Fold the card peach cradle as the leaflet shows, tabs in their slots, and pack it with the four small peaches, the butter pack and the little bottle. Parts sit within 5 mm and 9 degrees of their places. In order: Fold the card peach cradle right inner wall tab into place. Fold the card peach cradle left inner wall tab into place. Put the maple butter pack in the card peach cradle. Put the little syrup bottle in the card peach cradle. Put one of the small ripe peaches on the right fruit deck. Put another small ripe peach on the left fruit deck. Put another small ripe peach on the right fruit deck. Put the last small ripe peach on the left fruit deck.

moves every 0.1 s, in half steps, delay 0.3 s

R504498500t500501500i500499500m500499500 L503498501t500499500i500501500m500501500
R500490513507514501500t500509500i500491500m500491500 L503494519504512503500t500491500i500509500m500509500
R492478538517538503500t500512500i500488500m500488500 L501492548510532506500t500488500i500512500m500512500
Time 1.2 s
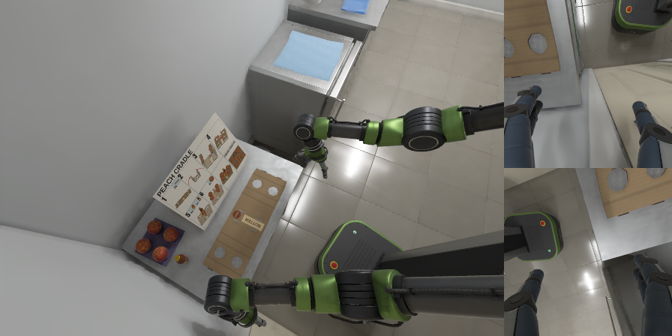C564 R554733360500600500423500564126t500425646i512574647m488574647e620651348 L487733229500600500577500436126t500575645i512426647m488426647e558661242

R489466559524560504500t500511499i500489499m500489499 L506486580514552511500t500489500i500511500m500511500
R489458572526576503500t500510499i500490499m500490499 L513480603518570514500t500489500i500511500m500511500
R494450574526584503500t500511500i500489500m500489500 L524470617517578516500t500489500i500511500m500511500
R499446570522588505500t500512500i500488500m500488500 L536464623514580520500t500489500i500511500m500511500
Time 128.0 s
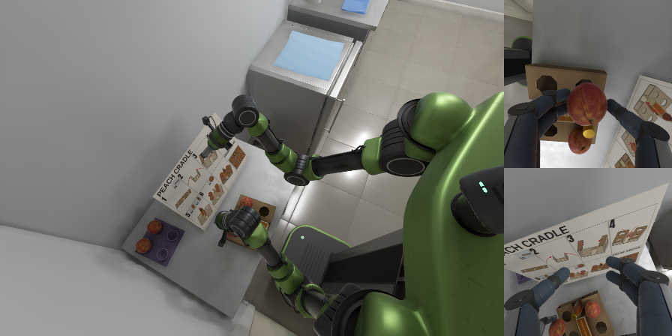C564 R457690358461590518563512577051t500465645i512534646m488533646e538711345 L472737295499600499406500535049t500533645i512467646m488467647e535732238

L502500499
hold
hold
hold
L502516499
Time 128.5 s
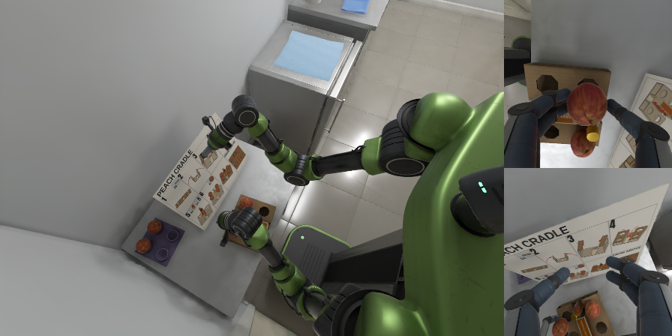C564 R456690358461590518563512577051t500465645i512534646m488533646e538711345 L473739295500600500407500536049t500533645i512467646m488467647e537733236

L503534501
L503546501
L502548499
L502540499
L502528499
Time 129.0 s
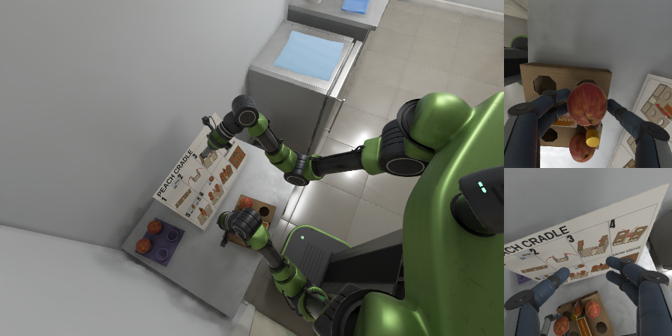C564 R456690358461590518563512577051t500465645i512534646m488533646e538711345 L473743295500600500407500536049t500533645i512467646m488467647e538733235

L502518499
hold
hold
hold
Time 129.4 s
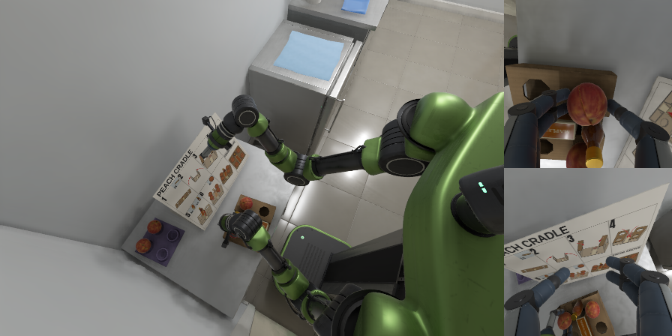C564 R456690358461590518563512577051t500465645i512534646m488533646e538711345 L473749295500600500407500536049t500533645i512467646m488467647e541733232

hold
R516498528500508500500 L502500499t500496499i500503499m500503499
R529498559500514500500 Lt500500501i500501500m500501500
R544498594500522500500 Lt500502500i500498500m500498500
R552500615500526500500 Lt500503500i500497500m500497500
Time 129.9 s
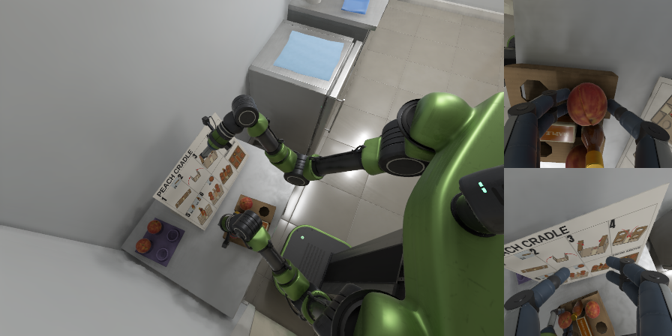C564 R456690358461590518563512576051t500465645i512534646m488533646e538711345 L473750295500600500407500536049t500533645i512467646m488467647e541733232

R558500627500528500500 Lt500503499i500496500m500496500
R560498631500530500500 Lt500507500i500493500m500493500
R560498631500530500500
R557498626502530499500 L502496499
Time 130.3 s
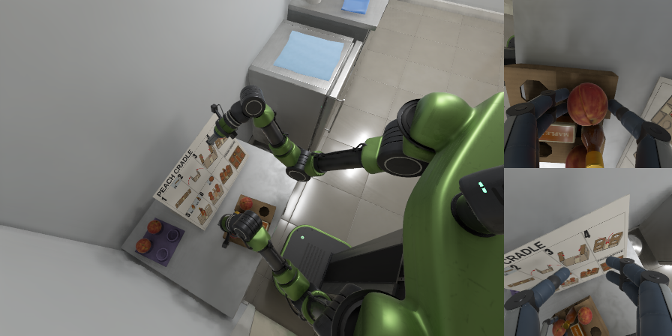C564 R463691373463590522572513568051t500465645i512534646m488533646e541712350 L473750295500600500407500536054t500536645i512465646m488465647e541733232

R548498608502524499500 L502480499
R540498585502520499500 L497460499
R526498552 L483434497501496502500
R513498527 L462418496503490501500
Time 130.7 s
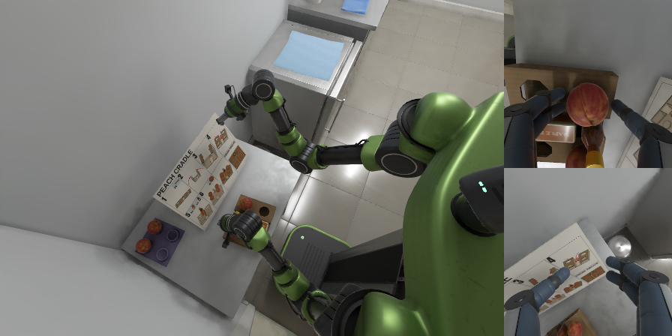C564 R472691395467590528582513556051t500465645i512534646m488533646e546712359 L473750295500600500407500536066t500542645i512459646m488459647e541733232

L428426495508482503500
L396448493511474504500
L373470491513470503500
L362484492514466502500
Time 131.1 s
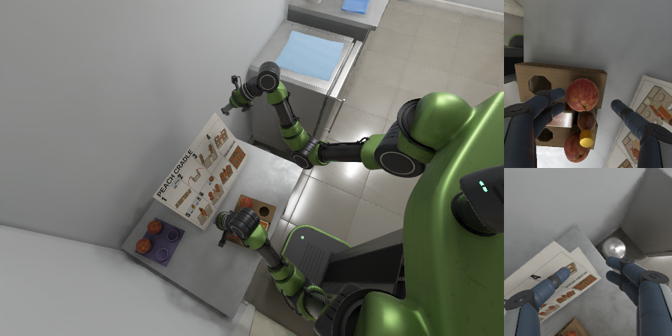C564 R476690404469590530585512550051t500465645i512534646m488533646e548711364 L470741295499600501406499534067t500543645i512459646m488459647e537733236

L359490494515466504500
L359494494515466504500
L359496494515466504500
L357498495517466503500
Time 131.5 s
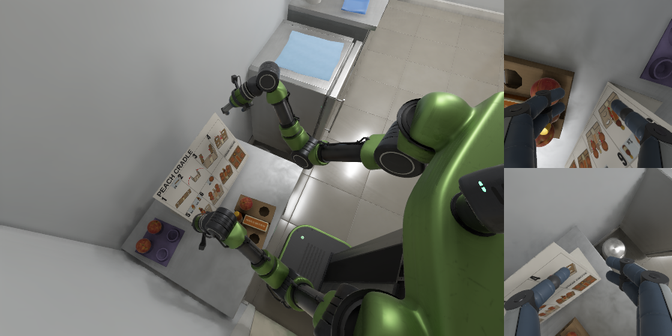C564 R476690404470590530586512550051t500465645i512534646m488533646e548711364 L449735295498600508401497517067t500543645i512459646m488459647e525730243

L358498496516466501500
L356498497516466501500
L358500501518466500500
L359502503518464500500
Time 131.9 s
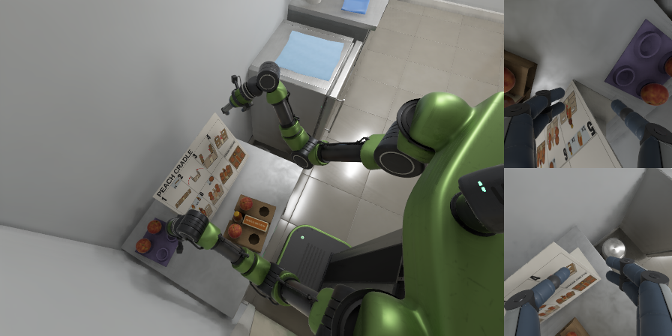C564 R476690404470590530586512550051t500465645i512534646m488533646e548711364 L426734294495599516400495497067t500543645i512459646m488459647e512725248

L362506505518466500500
L370514508515468499500
L402526510512476501500
L439536512507486501500
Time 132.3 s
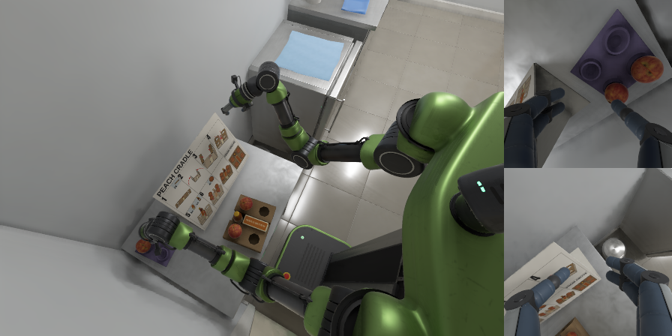C564 R476690404470590530586512550051t500465645i512534646m488533646e548711364 L405735294493597523402497480067t500543645i512459646m488459647e497717251

L471530510
L490520507503496501500
hold
hold
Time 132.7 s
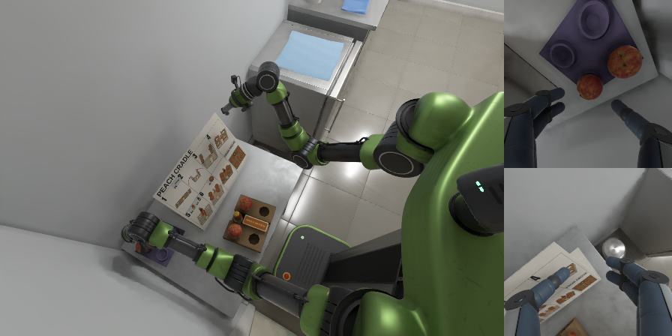C564 R476691404470590530586512550051t500465645i512534646m488533646e548711364 L387739296490595528406500466067t500543645i512459646m488459647e486709253

hold
hold
hold
hold
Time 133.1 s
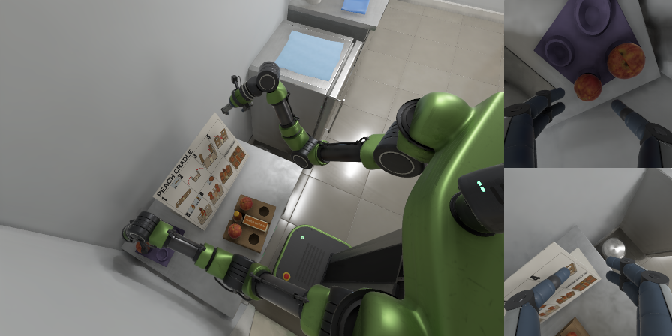C564 R476690404470590530586512550051t500465645i512534646m488533646e548711364 L386741297489595529406500465067t500543645i512459646m488459647e486708253

L502516504t500506500i500494500m500494500
L499534507
L499554512
L496560515
L496558515
L496550515
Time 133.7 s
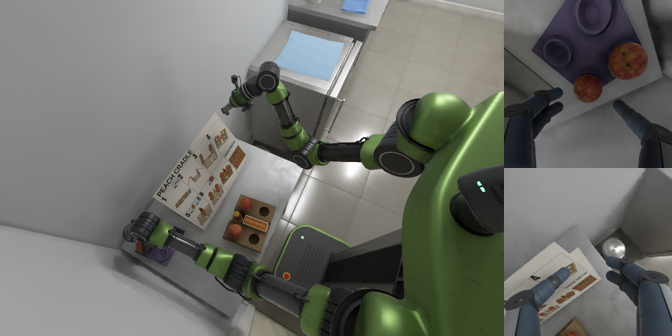C564 R476690404470590530586512550051t500465645i512534646m488533646e548711364 L386742297489595529406500465072t500545645i512456647m488456647e486708253

L498532510
L500516504
hold
hold
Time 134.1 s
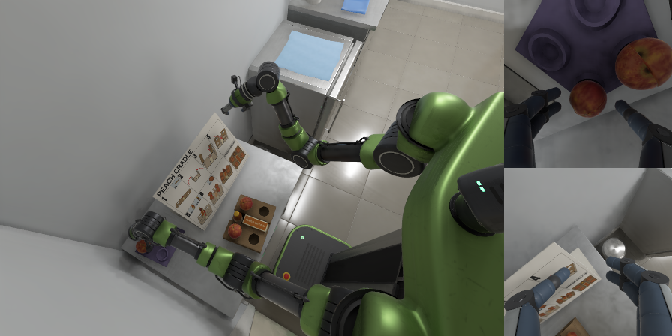C564 R476690404470590530586512550051t500465645i512534646m488533646e548711364 L385753300489595529406500465078t500548645i512453646m488453647e486708254

hold
L502500499t500491500i500509500m500508500
L502502499t500488500i500512500m500512500
L502502499t500488500i500512500m500512500
Lt500497500i500502500m500502500
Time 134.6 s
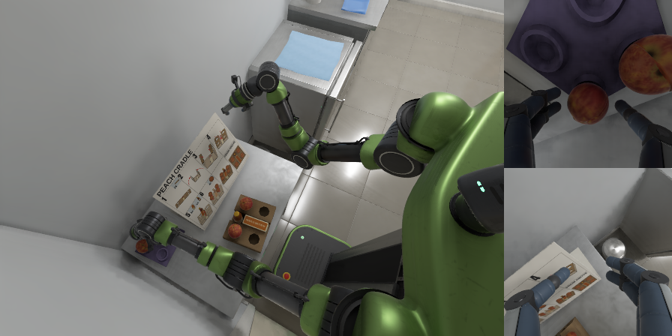C564 R476690404470590530586512550051t500465645i512534646m488533646e548711364 L384755301489595529406500465078t500548645i512453646m488453647e486707255

Lt500496500i500503500m500503500
Lt500493498i500505499m500505499
L502496499t500490498i500508499m500507499
L502492499m500506499
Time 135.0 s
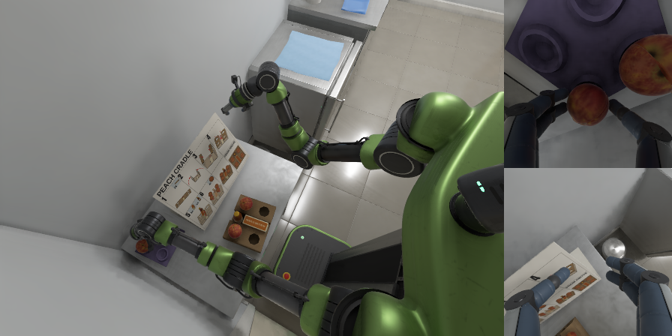C564 R476690404470590530586512550051t500465645i512534646m488533646e548711364 L384755301489595529406500465057t500537646i512464647m488464647e486707255

L502480499t500492499i500508499m500508499
L504464498498502501500
L516442497495504498500t500492499
L536426491489508496500
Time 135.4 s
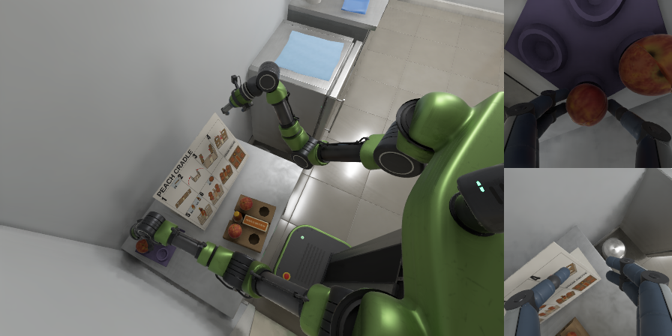C564 R476690404470590530586512550051t500465645i512534646m488533646e548711364 L384755301489595529406500465051t500534645i512466646m488466646e486707255

L571426485480516492500
L605438477471524490500
L629450472465530488500
L642460471465530488500
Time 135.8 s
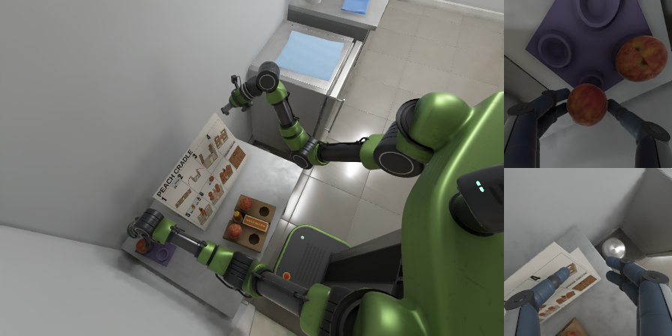C564 R476690404470590530586512550051t500465645i512534646m488533646e548711364 L387746300491596526406500467049t500533645i512467646m488467646e486708255

L645464473468526489500
L647464477471522492500
L649464485479514497500
L649462496486508503500
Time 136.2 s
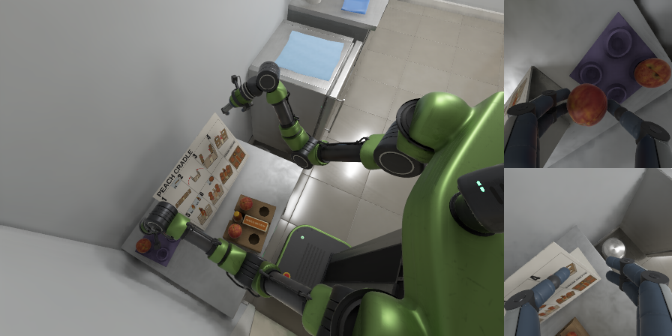C564 R476690404470590530586512550051t500465645i512534646m488533646e548711364 L407738296499600509402500482049t500533645i512467646m488467646e494714255

L650462506495498509500
L649462518503492516500
L649466527511486519500
L647470537520484519500
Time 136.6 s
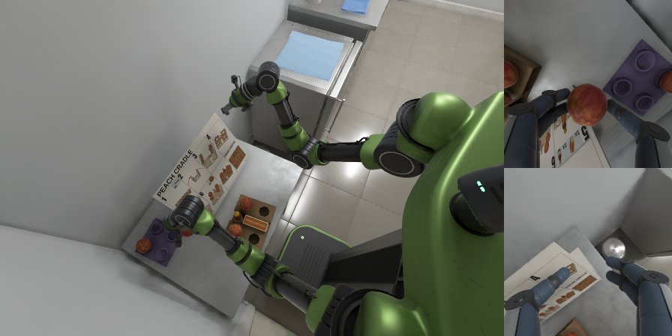C564 R476690404470590530586512550051t500465645i512534646m488533646e548711364 L431733294499600498401499490049t500533645i512467646m488467646e507721254

L645478545526484516500
L643486550529488513500
L642498553528494506500
L641510551527500500500
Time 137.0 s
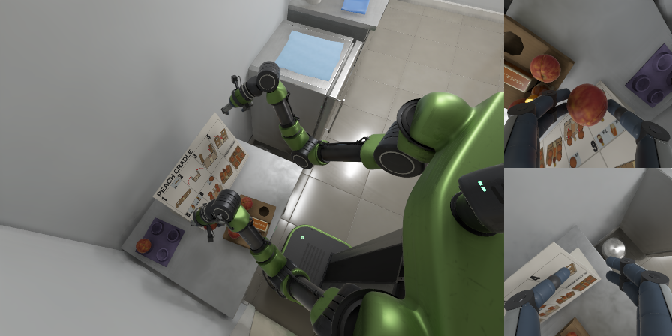C564 R476690404470590530586512550051t500465645i512534646m488533646e548711364 L454727299488599505402489482049t500533645i512467646m488467646e522727251

L640520549523506493500
L640528545522510489500
L637538539517512485500
L629544532514512484500
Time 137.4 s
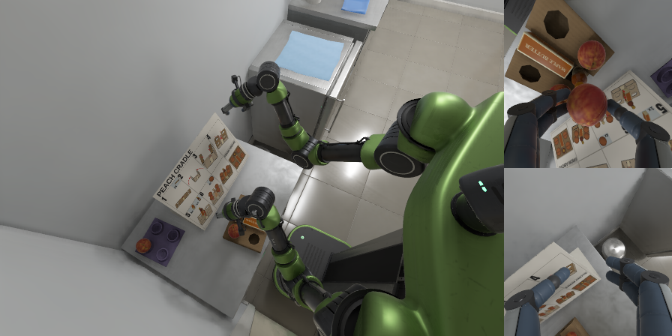C564 R476690404470590530586512550051t500465645i512534646m488533646e548711364 L476727308483597519403488477049t500533645i512467646m488467646e534731246

L600550522509510487500
L566552512
L536540505504504494500
L516524501
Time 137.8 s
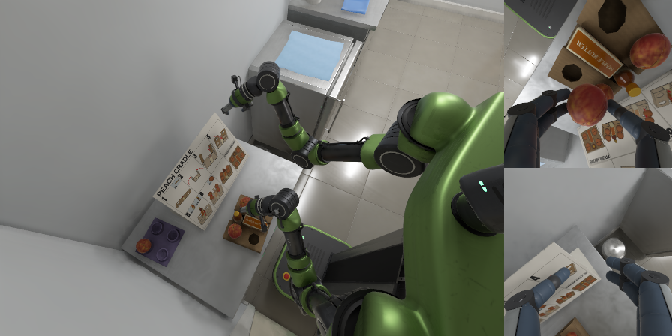C564 R476690404470590530586512550051t500465645i512534646m488533646e548711364 L498733315491595529402496482049t500533645i512467646m488467646e541733238

hold
L504502498
hold
hold
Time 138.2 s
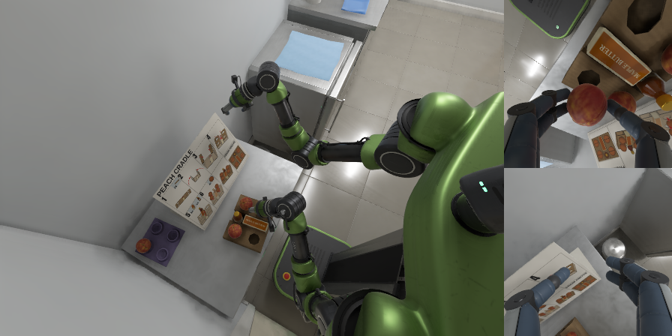C564 R476690404470590530586512550051t500465645i512534646m488533646e548711364 L504739316495595530401499484049t500533645i512467646m488467646e543733233

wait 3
L501500497
hold
hold
L497516495
L496532495
L497544495
L498546496
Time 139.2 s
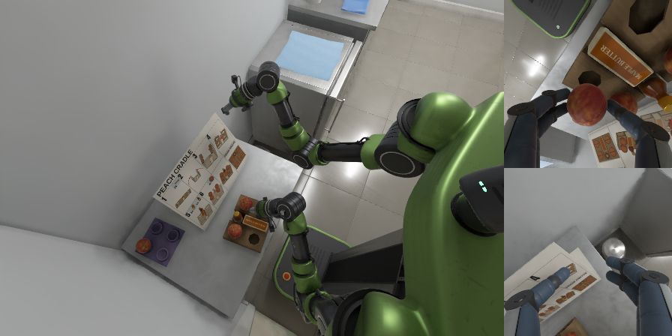C564 R476690404470590530586512550051t500465645i512534646m488533646e548711364 L504740316495595531401500485049t500533645i512467646m488467646e544733232

L500538496
L501528497
L501518497
hold
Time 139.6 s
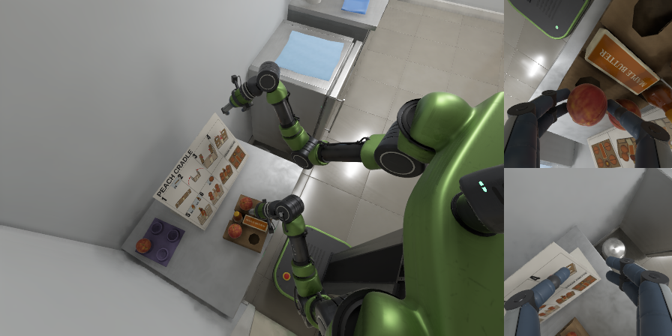C564 R476690404470590530586512550051t500465645i512534646m488533646e548711364 L503745316495595531401500485049t500533645i512467646m488467646e545733229

hold
hold
hold
Lt500497500i500504500m500503500
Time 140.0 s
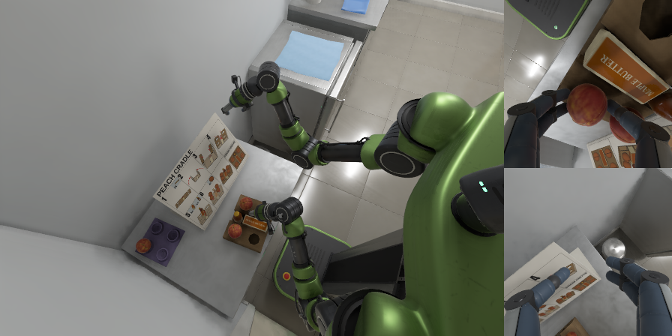C564 R476690404470590530586512550051t500465645i512534646m488533646e548711364 L503750316495595531401500485049t500533645i512467646m488467646e545733227

Lt500501500i500501500m500501500
Lt500501500i500498500m500498500
Lt500502500i500497500m500497500
L501500497t500503500i500496500m500496500
Lt500507500i500493500m500493500
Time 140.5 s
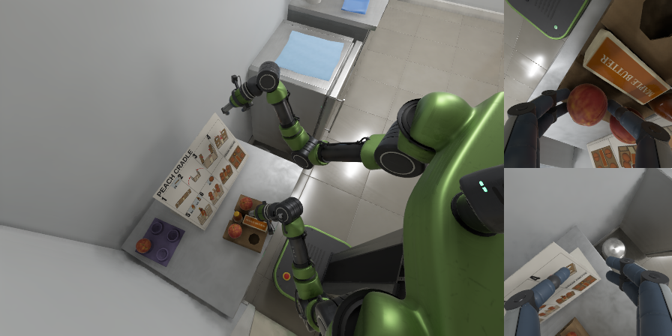C564 R476690404470590530586512550051t500465645i512534646m488533646e548711364 L503750316495595531401500485051t500534645i512466647m488466647e545733226

Lt500507500i500495500
Lm500496500
hold
Li500499500
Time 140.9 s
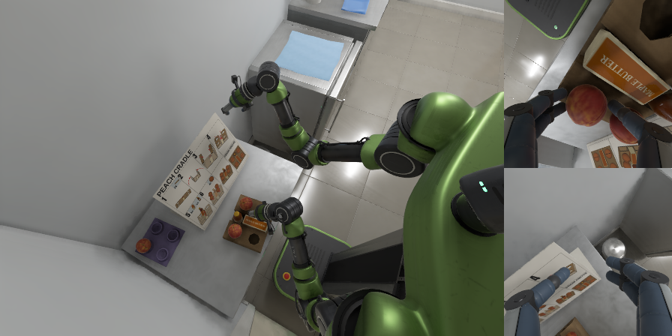C564 R476690404470590530586512550051t500465645i512534646m488533646e548711364 L503750316495595531401500485061t500539645i512461647m488461647e545733226

L503490496
L502474495
L497448490498500501500
L488420484
L464410477494502501500
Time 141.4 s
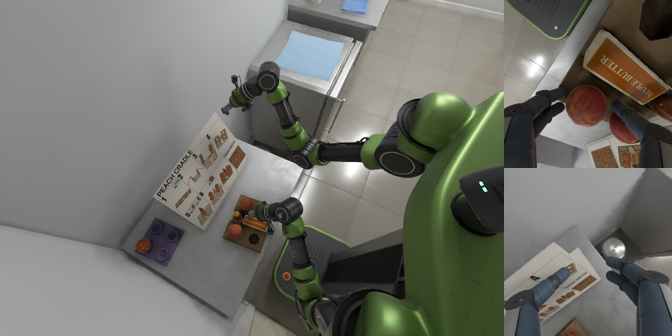C564 R476690404470590530586512550051t500465645i512534646m488533646e548711364 L503749316495595531401500485067t500542645i512459646m488459647e545733226

L430420472490504503500
L398440470484506503500
L378460469481508503500
L366476468479508503500
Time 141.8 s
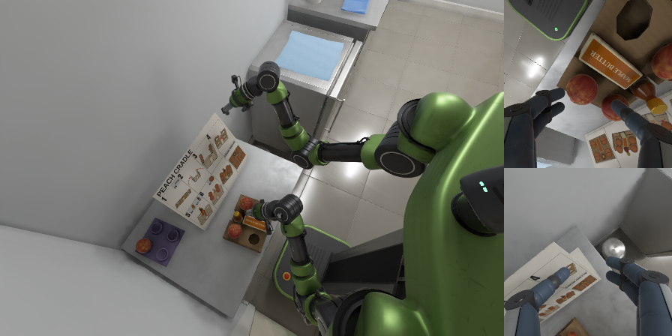C564 R476690404470590530586512550051t500465645i512534646m488533646e548711364 L500738313495596529401499485067t500542645i512459646m488459647e544733231

L364486469479510503500
L362492470479510503500
R503498496 L361496470479510503500
L361500470479508503500
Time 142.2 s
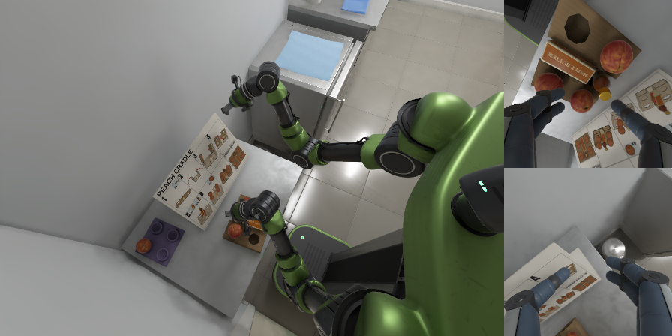C564 R476691404470590530586512550051t500465645i512534646m488533646e548711364 L483732309495598521401498489067t500542645i512459646m488458647e537732241

L362502472479508503500
L362502472479508503500
L361502475481510503500
L361504475481510503500
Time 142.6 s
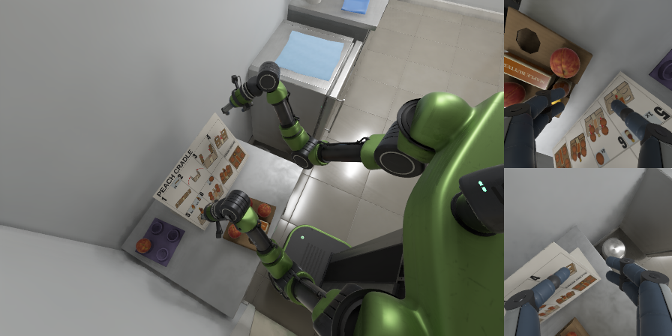C564 R476690404470590530586512550051t500465645i512534646m488533646e548711364 L461731304496599510400496495067t500542645i512459646m488458647e526729249

L361506475481510503500
L361506475481510503500
L361506475480510501500
L363506476480510501500
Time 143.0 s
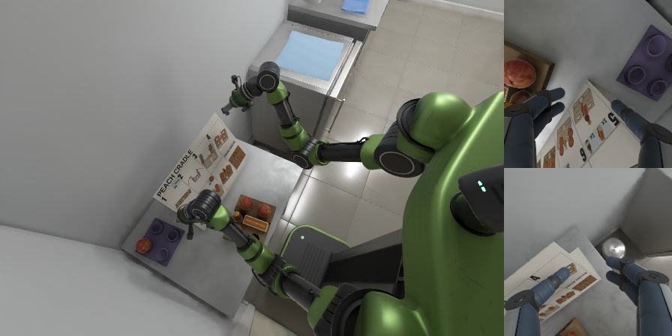C564 R476691404470590530586512550051t500465645i512534646m488533646e548711364 L435732299495600497400496502067t500542645i512459646m488458647e514724254

L363506476480510501500
L363506476480510501500
L362506477480510501500
L364510478480510501500
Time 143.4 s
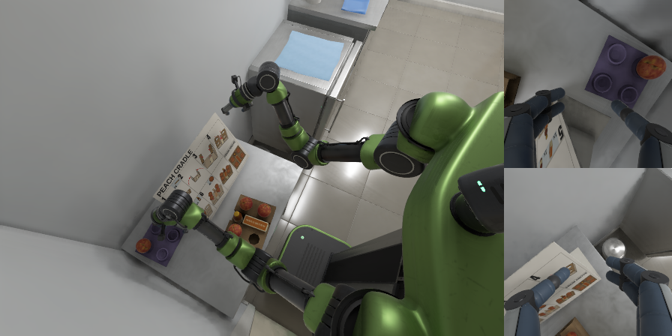C564 R476691404470590530586512550051t500465645i512534646m488533646e548711364 L415733295496599487400496507067t500542645i512459646m488458647e500716258

L368516476482510500500
L390526476485508501500
L426536476
L460536482
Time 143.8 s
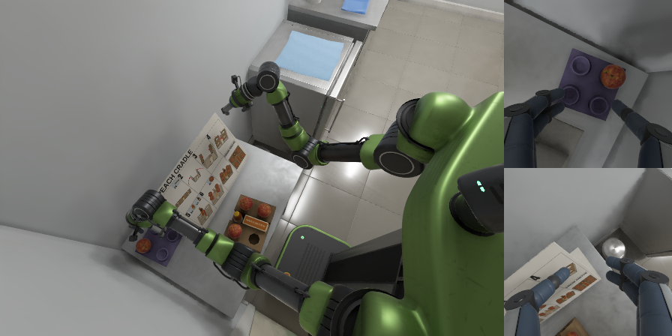C564 R476691404470590530586512550051t500465645i512534646m488533646e548711364 L390734291496597475401499513067t500543645i512459646m488458647e485704261

L486526489499502503500
hold
hold
L502502499
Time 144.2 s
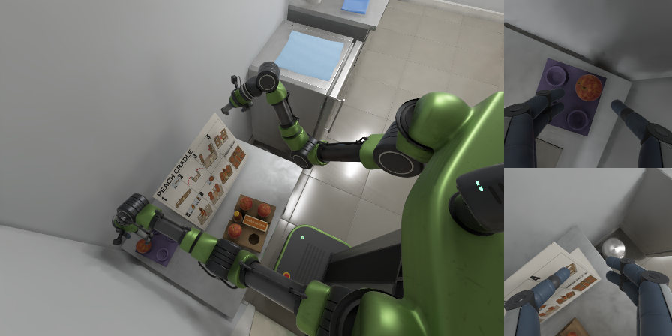C564 R476691404470590530586512550051t500465645i512534646m488533646e548711364 L377740287495595470401500516067t500543645i512459646m488458647e475692262

hold
hold
hold
hold
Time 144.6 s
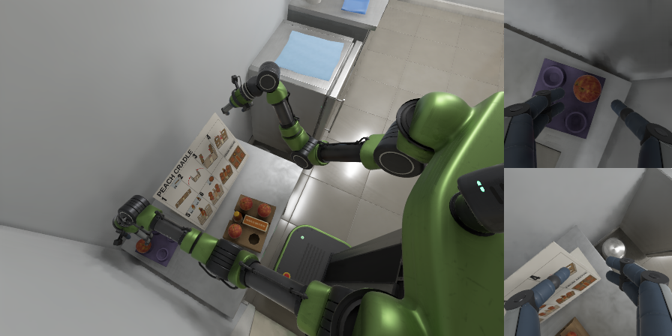C564 R476690404470590530586512550051t500465645i512534646m488533646e548711364 L377741287495595470401500516067t500543645i512459646m488458647e475692262

hold
L504498500
L504496500
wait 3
L505516491t500504500i500496500m500496500
L504534485t500506500i500494500m500495500
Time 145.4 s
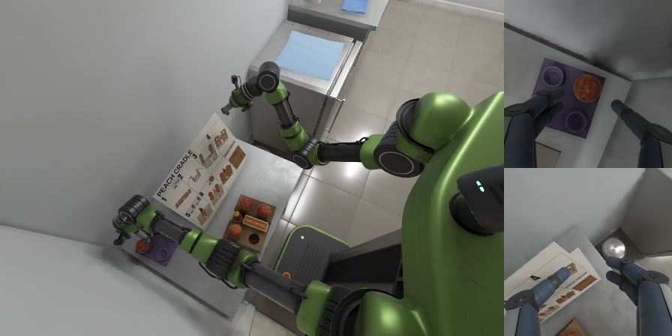C564 R476690404470590530586512550051t500465645i512534646m488533646e548711364 L377741287494595470401499516067t500543645i512459646m488458647e475692262

L503554479m500495500
L502562477
L500560478
L501552479
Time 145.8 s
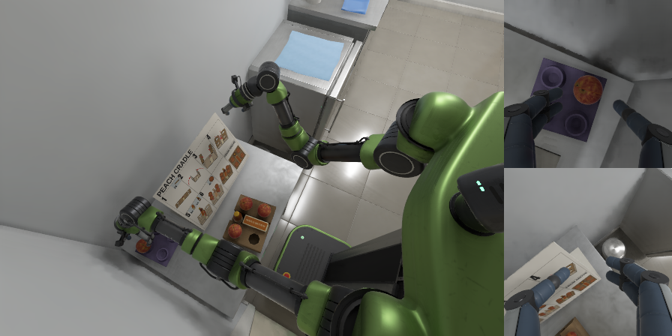C564 R476690404470590530586512550051t500465645i512534646m488533646e548711364 L377744286494595470401499516075t500547645i512455647m488455647e476693262

L500532487500500500500
hold
L503504496
hold
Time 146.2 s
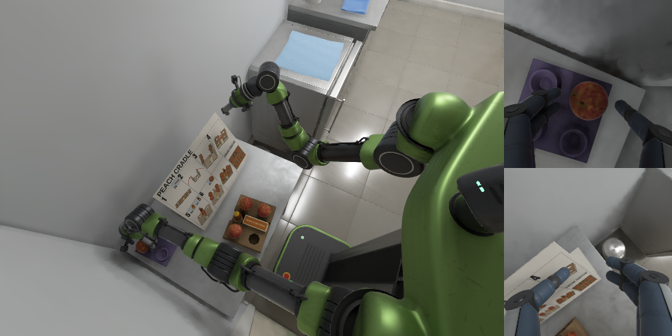C564 R476690404470590530586512550051t500465645i512534646m488533646e548711364 L377753282495595470401500516078t500548645i512453646m488453647e476695260

hold
hold
L502498499t500491500i500509500m500508500
L502500499t500487500i500512500m500512500
Lt500487500i500512500m500512500
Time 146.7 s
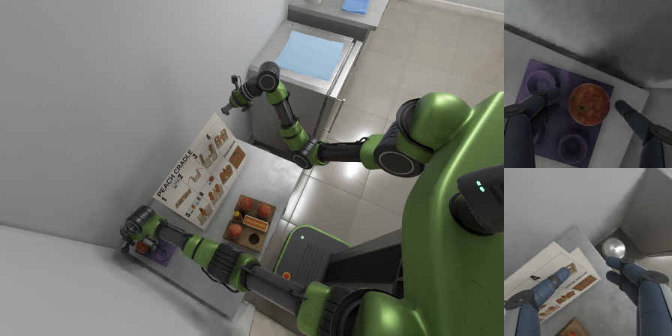C564 R476690404470590530586512550051t500465645i512534646m488533646e548711364 L377755282495595469401500516078t500548645i512453646m488453647e476695260

L501500497t500493500i500506500m500507500
Lt500498500i500501500m500501500
L503498496t500494499i500505499m500504499
L504496498t500492499i500507499m500506499
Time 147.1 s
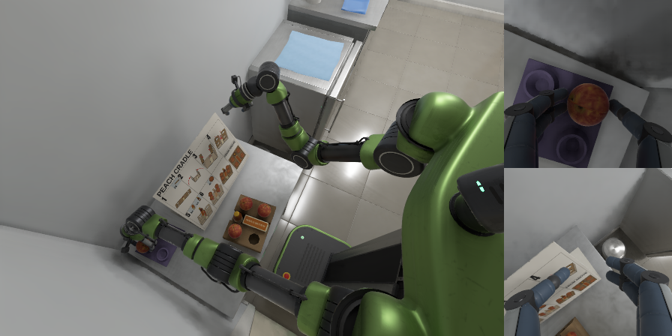C564 R476690404470590530586512550051t500465645i512534646m488533646e548711364 L377755282495595469401500516057t500537645i512463647m488463647e476694260

L504492498
L504482498t500491499i500508499m500507499
L504466498m500508499
L513446498i500508499
L525428501
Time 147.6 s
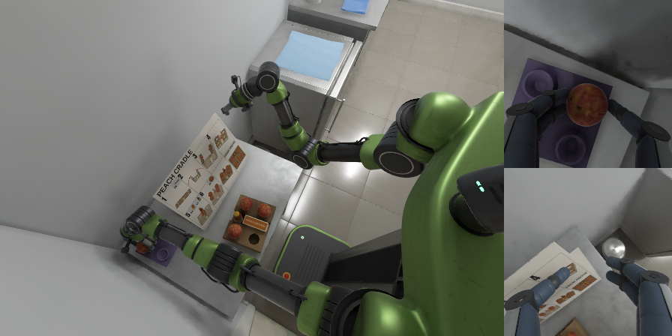C564 R476691404470590530586512550051t500465645i512534646m488533646e548711364 L377755282495595469401500516051t500534645i512466646m488465646e476695260

L559428502501498502500
L594436505502496504500
L623452504503494505500
L636464505503494505500
